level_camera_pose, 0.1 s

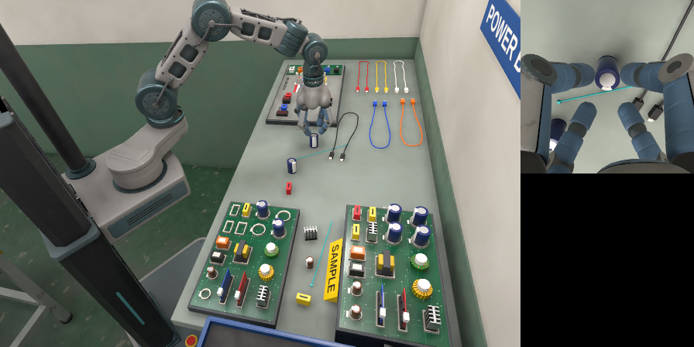R 102 649 907, 0 100 -1, 74 0 -68, 41, tips 0 -30 158, 30 0 158, 0 30 157, -30 0 158. Base. Camera 1531, -8 68 73, 99 12 0
R525662477500600499574500432041t500500500i500500500m500500500r500500500 B500500500

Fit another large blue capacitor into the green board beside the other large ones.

R525663477500600500573500432040
